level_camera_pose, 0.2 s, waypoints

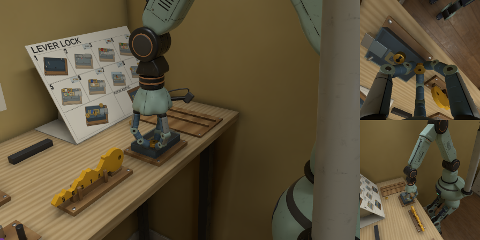R -68 389 705, -1 100 0, -33 0 -94, 19, tips 0 -18 145, 15 8 145, -15 8 145. Base. Camera 442, 0 42 91, 100 0 0
R483597426499600500467500406019t500500500i500500500m500500500 B500500500

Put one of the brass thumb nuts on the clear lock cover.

R483597426499600500427499431004t500514493i479489487m519488488
